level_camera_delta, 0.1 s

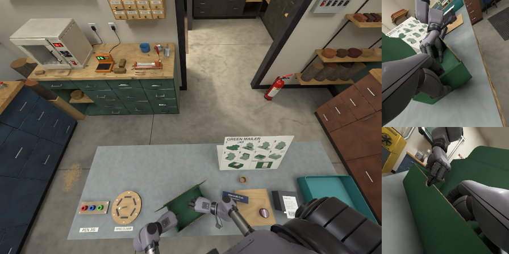R 8 951 -67, -54 84 10, -82 -55 17, 16, tips 16 33 123, 22 65 125, 5 64 125, -11 40 66, -27 38 60. L -102 936 -139, 8 99 6, -89 10 -45, 6, tips 13 -36 124, 21 -57 125, 5 -57 124, -12 -43 54, -28 -41 51. Base. Camera 973, 0 89 46, 100 0 0

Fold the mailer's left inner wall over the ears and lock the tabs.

R503508498500499499534t496466502i500500500m500500500r500500500l500500499 L500504498498500499494t503491497i500502499m500501500r500500501l500500500 B500500500
